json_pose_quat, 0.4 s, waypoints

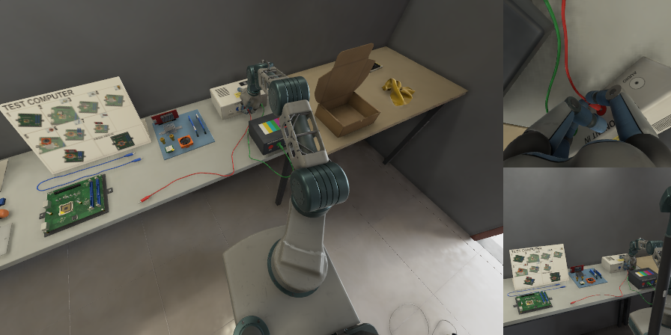R 803 -73 49, 32 5 -95, 93 16 32, 80, tips 0 28 121, 10 0 154, 0 127 135, -10 0 155. Base. Camera 9 143 730, 54 -16 -82, -28 -96 0
{"arm": {"position": [0.803, -0.073, 0.049], "rotation": [0.107, 0.635, 0.755, 0.125], "gripper": 0.080, "thumb": [0.000, 0.028, 0.121], "index": [0.010, 0.000, 0.154], "middle": [0.000, 0.127, 0.135], "ring": [-0.010, 0.000, 0.155]}, "base": [0.000, 0.000, 0.000]}

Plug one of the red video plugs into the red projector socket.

{"arm": {"position": [0.805, -0.073, 0.050], "rotation": [0.107, 0.634, 0.755, 0.125], "index": [-0.005, 0.000, 0.145], "ring": [0.005, 0.000, 0.145]}}
